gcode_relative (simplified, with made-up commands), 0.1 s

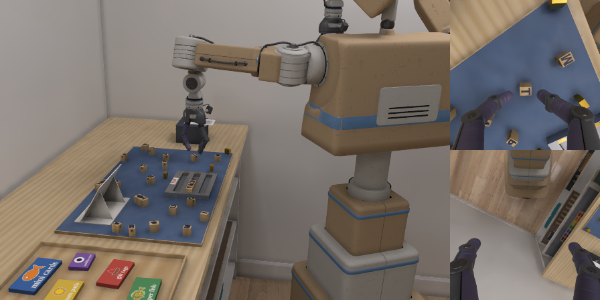R 346 -12 351, 0 0 -100, 0 100 0, 126, tips 0 -74 146, 0 74 147. L 387 458 55, 0 0 -100, -82 -57 0, 34, tips 0 26 146, 0 -25 146. Base. Camera -1132 834 629, 89 -29 -35, -30 -95 2

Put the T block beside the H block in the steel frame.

T2 G91 G1 X-0.3 Y0.1 Z-7.0 A-0.1 B0.1 C-0.3 S26.6
T2 M100 (thumb) 0.0 -3.0 0.0
T2 M100 (index) 0.0 3.0 0.0
